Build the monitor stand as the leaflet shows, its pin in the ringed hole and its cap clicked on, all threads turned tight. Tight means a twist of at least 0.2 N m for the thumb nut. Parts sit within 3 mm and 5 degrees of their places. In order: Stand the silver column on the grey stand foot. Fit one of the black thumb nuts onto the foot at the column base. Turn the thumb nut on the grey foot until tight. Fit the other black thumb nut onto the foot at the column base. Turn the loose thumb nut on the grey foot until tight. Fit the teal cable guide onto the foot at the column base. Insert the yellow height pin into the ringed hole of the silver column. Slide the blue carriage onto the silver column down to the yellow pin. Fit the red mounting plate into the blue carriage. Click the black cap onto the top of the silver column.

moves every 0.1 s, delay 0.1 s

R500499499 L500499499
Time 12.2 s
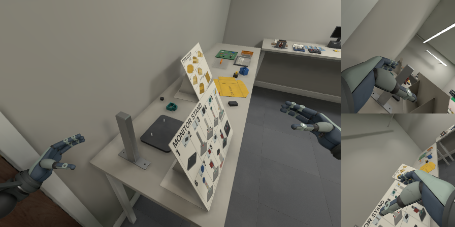C540 R581568330407488534534498594080t513490603i518589604m503590605r489590602e625593222 L431593318597488520522514403080t513510603i518411604m503411605r489410602e378602213 E497539

L500500499
L499502498500499499500
L497505496500498498500e501500495
L495508494499497496500e502500492
L493511491499496495500e503500489
L491515489499494494500e504500486
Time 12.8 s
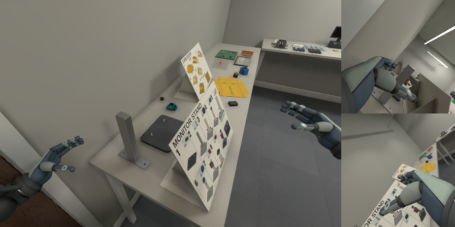C540 R581568330407488534534498594080t513490603i518589604m503590605r489590602e625593222 L430596317596486523524512404080t513510603i518411604m503411605r489410602e379602211 E497539

L487518487499491493500e505499483
L482521486498488493500e505497479
L475525484498484495500e506495478
L465530482497478498500e507492477
L452536479494470503500e507486475
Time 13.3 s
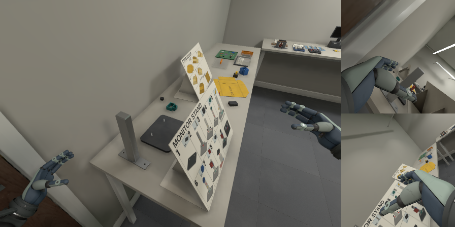C540 R581568330407488534534498594080t513490603i518589604m503590605r489590602e625593222 L421606311588476541544506410080t513510603i518411604m503411605r489410602e382601202 E497539

L437543473491463509500e507483476
L422549462487456515500e507481478
L402555445480449520500m499489497e508479479
L388557422474447523500m499479496e509475478
L493504503500501499500t500492501i500505500m498486495r499500497 B500500500
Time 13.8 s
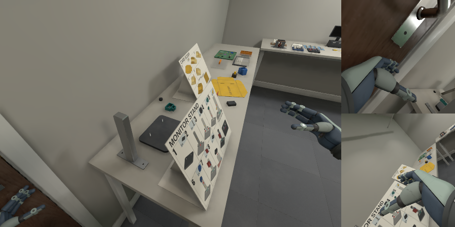C539 R581568331407487534534498594080t513490603i518589604m503590605r489590602e622593223 L393625299553496584585504447077t513510603i518412605m504429609r490417604e382594192 E497539

Lm498484494
Li500506501m497482494r499500497
Lt500498500m497480495r499498498
Lm497477494
Li500501500m496476494 B500500501
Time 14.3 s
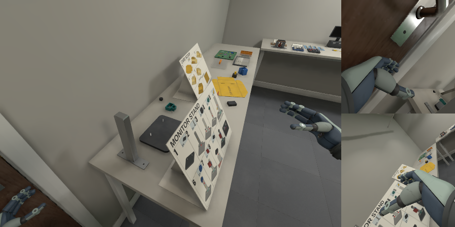C539 R580568330407488534534498594080t513490603i518589604m503590605r489590602e623593223 L396625299554495584584504446067t513502604i518418605m505428606r490419602e383594191 E497539

Lm496475494 B501501504
Lm495474493 B501501507
Lm494474492 B501501506
R495498501 Lm494473491r500499500
Lm494471491r500500501
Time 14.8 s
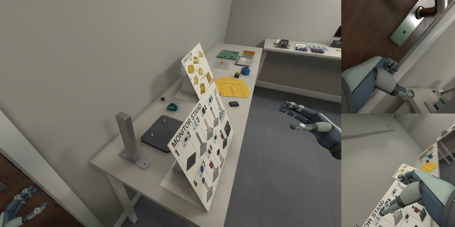C539 R580568330407488534534498594080t513490603i518589604m503590605r489590602e623593222 L397625299555495583583504445068t513503604i518419605m504426606r489417601e383594191 E497539

hold
hold
Lm495472490r501501501
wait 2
L496502501500500499500m496472490
hold
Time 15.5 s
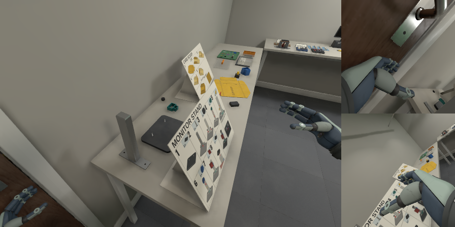C539 R580568330407488534534498594080t513490603i518589604m503590605r489590602e623593223 L397625299555495583583504445069t513503604i518419605m503424606r490418602e382594192 E497539

hold
Lm497483493
hold
Lm498485494
Lm498486494
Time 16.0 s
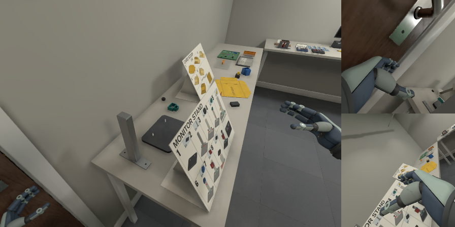C539 R580568330407488534534498594080t513490603i518589604m503590605r489590602e624593222 L399625299556495583583503445074t513503604i518419605m502413604r490418603e383594191 E497539

Lm499487495
Lm499488495
Lm499489495
L498501501m499490496
L498501501500500500500
Lm499492497
Lm499495498
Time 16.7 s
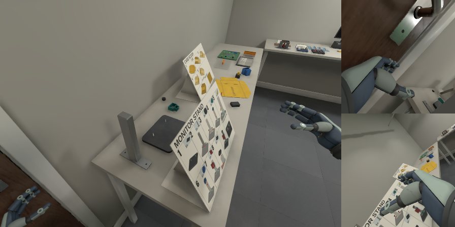C540 R581568330407488534534498594080t513490603i518589604m503590605r489590602e625593222 L401625298555495583583503445075t513503604i518419605m503411603r490418603e385594191 E497539

Lm499496499
L498501500m499498499
L505501496m499499500
L515500491m499500500
L523499488m501505502
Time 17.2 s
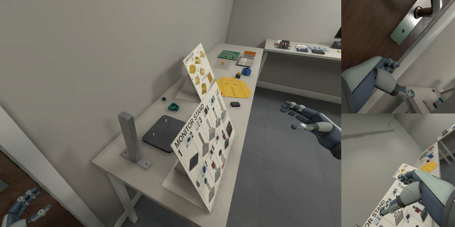C540 R581568330407488534534498594080t513490603i518589604m503590605r489590602e625593222 L403626297555495583584503445075t513503604i518419605m502410603r490418603e386594190 E497539

L526499487m501507502
L526499487m501506502
L526500486m501504501
L525501486
L522505486499501501500
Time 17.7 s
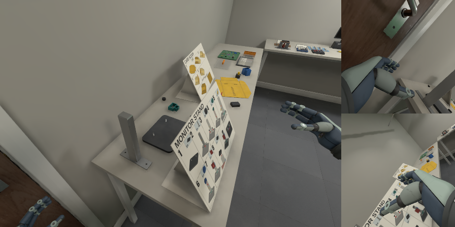C540 R581568330407488534534498594080t513490603i518589604m503590605r489590602e625593222 L416626290555495583583503445072t513503604i518419605m503418605r490418603e389596186 E497539

L515519486498502503500
L507532487496504504500
L502537491494505506500
L502533494493505507500
L504520493494503505500e500499499
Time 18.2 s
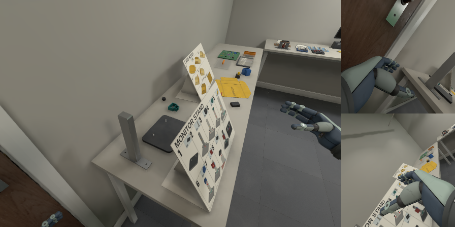C540 R581568330407488534534498594080t513490603i518589604m503590605r489590602e625593222 L422639284560505580580505440071t513503604i518419605m504418605r490418603e392600183 E497539

L506507491495501502500
L505501494
hold
hold
hold
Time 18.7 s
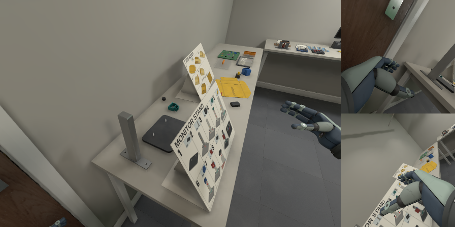C540 R581568330407488534534498594080t513490603i518589604m503590605r489590602e625593222 L425643281561511578578504438071t513503604i518419605m504418605r490418603e392599182 E497539

hold
L500499499
R500495500e500495500 L500495499e500494500
R500488500e500488500 L499488500e500488500
R499481499e500481500 L499482500e500481500
R499476499e500478500 L500476500e499476500
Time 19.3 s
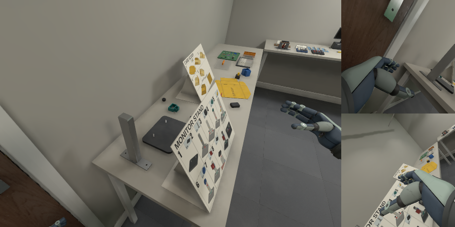C540 R581568330407488534534498594080t513490603i518589604m503590605r489590602e625593222 L424642281561511578578504438071t513503604i518419605m504418605r490418603e392598182 E497539

R499471499e500476501 L500471500e498472500
R500473500e500476501 L500473500e499474500
R500476500e500477501 L500477499e499476500
R499477500e500477500 L500478499e500477500
R499478500e500477500 L499479500e500478500
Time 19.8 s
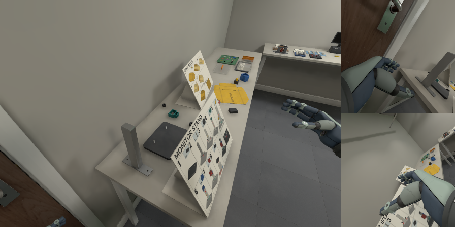C540 R581566330407488534534498594080t513490603i518589604m503590605r489590602e625593222 L425641281561511578578504438071t513503604i518419605m504418605r490418603e392597183 E497539

R499477499e500477500 L499478500e500478499
R500479499e500479499 L500480500e500479499
R500482500e500480499 L500482499e501481499
R500488500e500482499 L500487500e502486499
R499495500
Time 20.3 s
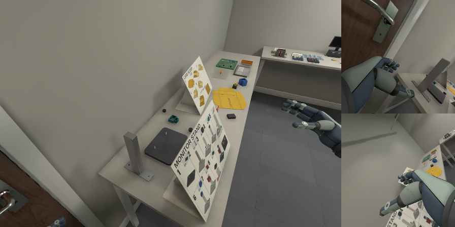C540 R581567330407488534534498594080t513490603i518589604m503590605r489590602e625593222 L424642281561511578578504438071t513503604i518419605m504418605r490418603e392598183 E497539

L499499500
hold
hold
hold
hold
B499497505
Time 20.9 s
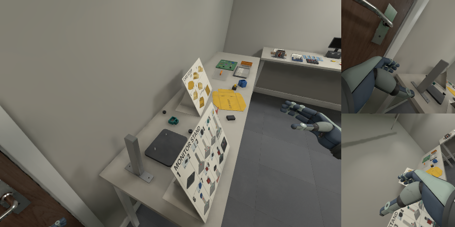C540 R581568330407488534534498594080t513490603i518589604m503590605r489590602e625593222 L424643281561511578578504438071t513503604i518419605m504418605r490418603e393599182 E497539

B497492514
B495485525
B493479534
B491473543
B489468552
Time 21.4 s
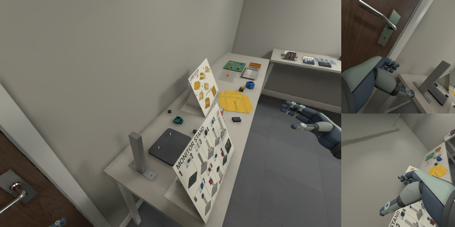C540 R581568330407489534534498594080t513490603i518589604m503590605r489590602e626593222 L425643281561511578578504438071t513503604i518419605m504418605r490418603e393598182 E497539

B488463560
B488459566
B487455572
B486453576
B486451579
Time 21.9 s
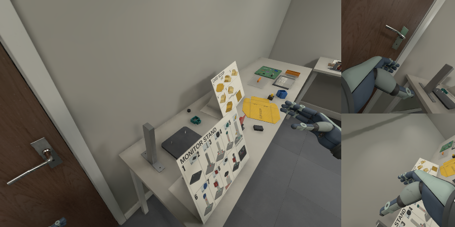C539 R581568331407488534534498594080t513490603i518589604m503590605r489590602e626593222 L425643281561511578578504438071t513503604i518419605m504418605r490418603e393599183 E497539

B486450581
B485450581
R500500501 B485450581
B486451579
B487453576
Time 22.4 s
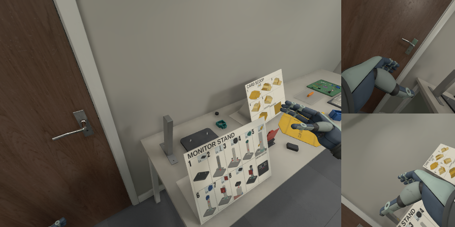C539 R581568331407488534534498594080t513490603i518589604m503590605r489590602e625593222 L424642281561511578578504438071t513503604i518419605m504418605r490418603e393599183 E497539

L500500501 B487457570
B487460565
B489465558
B490469550
B492474542
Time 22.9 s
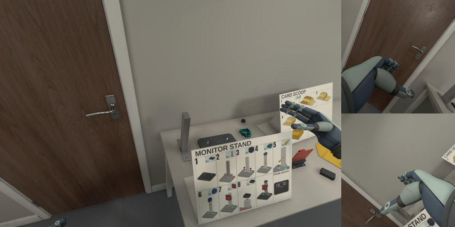C539 R581568331407488534534498594080t513490603i518589604m503590605r489590602e625593222 L424642281561511578578504438071t513503604i518419605m504418605r490418603e392599183 E497539

B493480533
B495487523
B497493512
hold
hold
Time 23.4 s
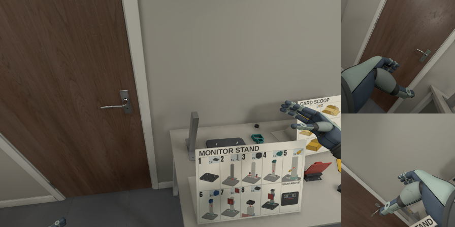C539 R581568330407488534534498594080t513490603i518589604m503590605r489590602e624593222 L424642281561511578579504438071t513503604i518419605m504418605r490418603e392598183 E497539

hold
hold
hold
hold
Rr500499500
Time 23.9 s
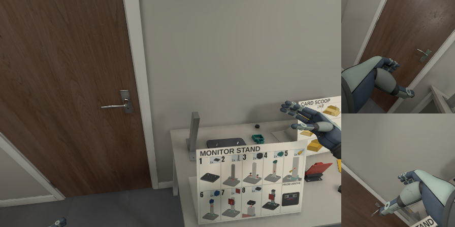C540 R581568330407488534534498594080t513490603i518589604m503590605r489590602e625593222 L425642281561511578578504438071t513503604i518419605m504418605r490418603e392598182 E497539

Ri501500500r500485501
Ri502500500m501500500r501459492
Rm502500500r502447467
Rr502461457
Rr502482465
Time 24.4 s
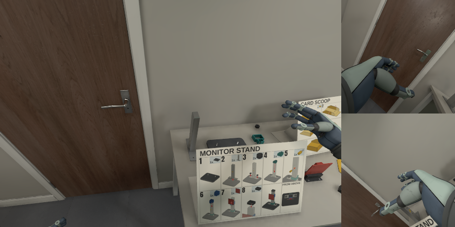C540 R581568330407488534534498594080t513490603i519589604m504590605r490550594e625593222 L425642281561511578578504438071t513503604i518419605m504418605r490418603e393598182 E497539

Rr501497484
Rr500499494
R499500500t500501500i500496501m500499500r500501495
R494505506499499498500t500504501i500493501m500495500
R489512515499498496500t500508501i500493501m500492500
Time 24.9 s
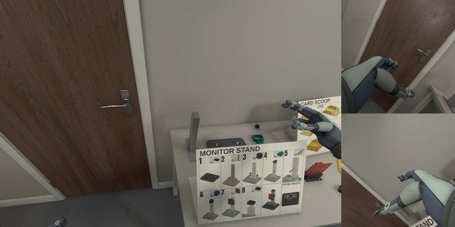C540 R581568330407488534534498594080t513490603i520588605m505590605r492533558e625593222 L424642281561511578578504438071t513503604i518419605m504418605r490418603e393598182 E497539

R483519524498496494500t500508501i500495500m500489500
R478525531497494491500t500507500i500495500m500495500
R476528535496493489500t500505500i500496500m500495500
R475528535496493488500i500499500m500499500
R475528535496492487500t500511501i500495501m500493500r500500499
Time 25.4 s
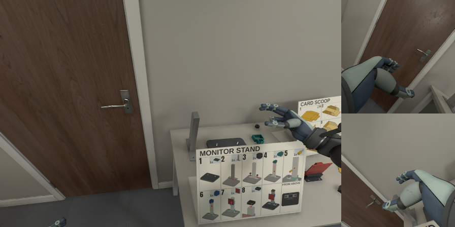C540 R572579343403502526526498597066t513500604i520578605m505579605r492534555e627585237 L424642281561511578578504438071t513503604i518419605m504418605r490418603e392598182 E497539

R475528535497492486500t500501500i500499500m500498500r500499500
R475527536497492485500t500506500i500497500m500497500
R476526537498492485500t500496499i500501499m500502500r500500501
R478526538498491485500t500497500
R480526539498492486500
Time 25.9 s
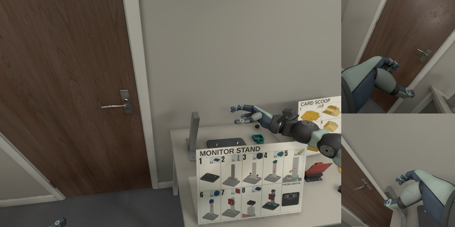C540 R559595362405529510510499600057t513506605i519575606m505575605r492533555e621573264 L425642281561511578578504438071t513503604i518419605m504418605r490418603e393598182 E497539

R481525539499493487500
R481525538500493487500
R477525533500494488500
R474525526500495490500
R477520515501496493500
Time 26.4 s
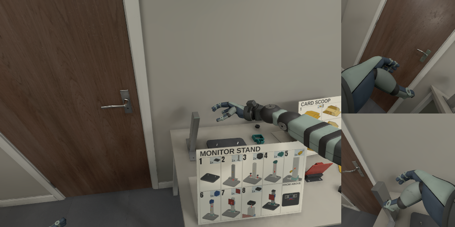C540 R548610382414551496495500600062t513502605i520576605m505577605r492534556e602571290 L425642281561511578578504438071t513503604i518419605m504418605r490418603e393598182 E497539

R482514506501498496500
R490506501501499498500
R497502498500500499500
hold
hold
